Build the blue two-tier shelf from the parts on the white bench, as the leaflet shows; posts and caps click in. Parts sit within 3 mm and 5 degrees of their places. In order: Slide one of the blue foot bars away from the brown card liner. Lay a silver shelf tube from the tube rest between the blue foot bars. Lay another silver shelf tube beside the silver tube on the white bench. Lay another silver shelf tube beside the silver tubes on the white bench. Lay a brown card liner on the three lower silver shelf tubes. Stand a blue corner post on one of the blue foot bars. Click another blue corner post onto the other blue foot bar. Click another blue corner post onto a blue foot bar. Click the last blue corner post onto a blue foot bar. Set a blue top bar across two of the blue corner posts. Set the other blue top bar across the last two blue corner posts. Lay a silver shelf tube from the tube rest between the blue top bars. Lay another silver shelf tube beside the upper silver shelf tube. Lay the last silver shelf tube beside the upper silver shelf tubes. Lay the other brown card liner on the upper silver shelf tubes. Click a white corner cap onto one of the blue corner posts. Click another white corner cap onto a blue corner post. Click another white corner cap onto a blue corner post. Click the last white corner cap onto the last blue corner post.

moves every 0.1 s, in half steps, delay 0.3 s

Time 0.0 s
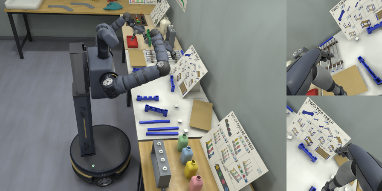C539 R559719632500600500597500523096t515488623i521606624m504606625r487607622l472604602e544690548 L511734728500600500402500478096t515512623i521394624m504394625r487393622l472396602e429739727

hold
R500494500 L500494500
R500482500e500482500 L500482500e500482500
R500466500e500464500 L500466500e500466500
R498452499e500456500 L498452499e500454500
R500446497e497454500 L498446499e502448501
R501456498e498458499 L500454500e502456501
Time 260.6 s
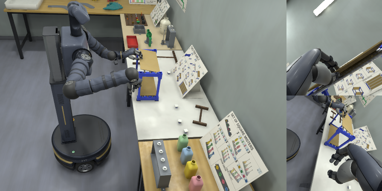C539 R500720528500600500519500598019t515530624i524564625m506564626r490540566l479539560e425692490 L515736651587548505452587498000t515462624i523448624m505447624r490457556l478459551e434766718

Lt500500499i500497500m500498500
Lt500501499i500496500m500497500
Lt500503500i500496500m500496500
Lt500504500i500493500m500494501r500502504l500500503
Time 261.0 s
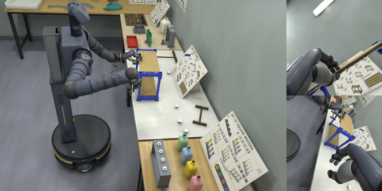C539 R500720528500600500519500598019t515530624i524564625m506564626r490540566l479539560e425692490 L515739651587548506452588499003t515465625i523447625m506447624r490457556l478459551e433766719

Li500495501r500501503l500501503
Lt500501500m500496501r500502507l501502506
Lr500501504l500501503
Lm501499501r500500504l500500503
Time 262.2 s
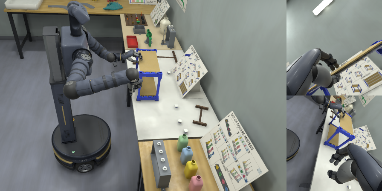C539 R501720528500600500519500598019t515530624i524564625m506564626r490540566l479539560e427692490 L514739651587549506451587499016t515469624i523438625m507438625r490459565l478460558e432767719

R595544531502522504500t500498500i500502500m500502499 L475516513499500504500
R593544537500524506500 L482546529501498508500
R592542541499526504500t500498500i500502500m500502500 L487568545499498513500
R591542542500528503500 L489576557498500517500
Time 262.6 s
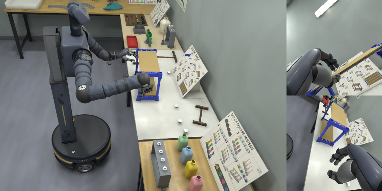C539 R520729531496600503531498595021t515529624i524565625m506565626r490540566l479539560e443700491 L503737651587549505451587499016t515469624i523437625m507438625r490460566l479460559e429769719

R591542545499530502500t500498500i500502500m500502500 L487576566498502517500
R588544548497532503500 L482570572498502520500
R585542551497532500500t500498500i500502500m500502500 L478564579498504520500
R584542553497534500500t500498500e557518545 L474554587498506520500
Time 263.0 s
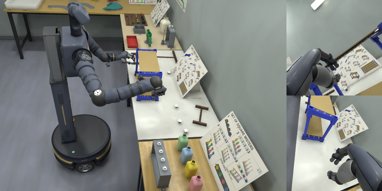C539 R537737538492600504546500589025t515527624i524567625m506567625r490540566l479539560e460710498 L500748658583556506444583498016t515469624i523437625m507438625r490460566l479460559e417767729

R583544554496536499500t500497500i500502500m500502500 L470544591499508523500
R582542559494536498500t500498500m500502500 L465530594500510524500
R579544562494536498500t500498500i500502500m500503500 L462518595501512523500
R576544565495536496500m500502500 L459508598501516523500
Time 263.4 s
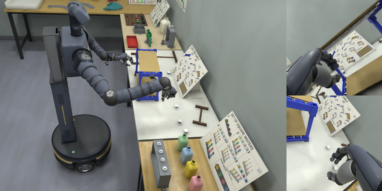C539 R556747549491599505565502576028t515525624i524569625m506569625r490540566l479539560e474716508 L496764674574567503433574499016t515469624i523437625m507438625r490460566l479460559e402754746

R572544566497534495500t500497500i500503500m500502500 L457496598501518523500
R568546571495534493500 L456484595501520523500
R561548573494534495500m500501500 L455474591503522521500
R549548572494530495500 L457468582504522520500
